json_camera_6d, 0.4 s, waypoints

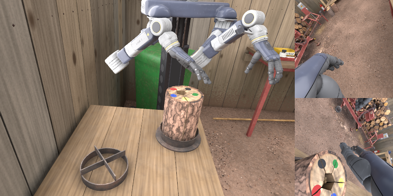R 143 -64 775, -12 98 14, 96 15 -24, 30, tips 63 99 77, 25 139 102, 4 148 107, -18 135 107, -41 109 97. L 465 -92 797, -5 87 49, -45 -45 77, 96, tips 15 12 123, 21 -106 124, 4 -106 125, -13 -107 122, -28 -104 102. Base. Camera 586, 5 -87 -48
{"right": {"position": [0.143, -0.064, 0.775], "rotation": [0.256, -0.108, 0.961, 0.960, 0.148, -0.239], "gripper": 0.030, "thumb": [0.063, 0.099, 0.077], "index": [0.025, 0.139, 0.102], "middle": [0.004, 0.148, 0.107], "ring": [-0.018, 0.135, 0.107], "little": [-0.041, 0.109, 0.097]}, "left": {"position": [0.465, -0.092, 0.797], "rotation": [-0.890, 0.184, -0.417, -0.454, -0.453, 0.767], "gripper": 0.096, "thumb": [0.015, 0.012, 0.123], "index": [0.021, -0.106, 0.124], "middle": [0.004, -0.106, 0.125], "ring": [-0.013, -0.107, 0.122], "little": [-0.028, -0.104, 0.102]}, "base": [0.000, 0.000, 0.000]}

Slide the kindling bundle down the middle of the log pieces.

{"right": {"position": [0.143, -0.064, 0.775], "rotation": [0.254, -0.096, 0.962, 0.960, 0.146, -0.239], "gripper": 0.000, "thumb": [0.046, 0.071, 0.089], "index": [0.016, 0.071, 0.128], "middle": [0.004, 0.060, 0.107], "ring": [-0.013, 0.068, 0.110], "little": [-0.034, 0.079, 0.099]}, "left": {"position": [0.465, -0.092, 0.797], "rotation": [-0.890, 0.184, -0.417, -0.454, -0.453, 0.767], "gripper": 0.096, "thumb": [0.015, 0.012, 0.123], "index": [0.021, -0.106, 0.124], "middle": [0.004, -0.106, 0.125], "ring": [-0.013, -0.107, 0.122], "little": [-0.028, -0.104, 0.102]}, "base": [0.000, 0.000, 0.000]}
